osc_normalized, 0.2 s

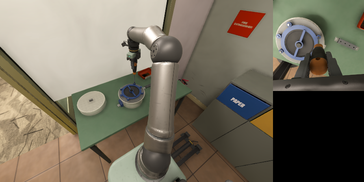R 576 -205 297, 0 0 -100, 48 -88 0, 31. Base. Camera 1 110 723, 59 -34 -73, -50 -86 0

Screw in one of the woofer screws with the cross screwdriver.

[-0.001, 0.006, 0.000, 0.009, -0.006, -0.722, 0.61, 0.000, 0.000, 0.000]
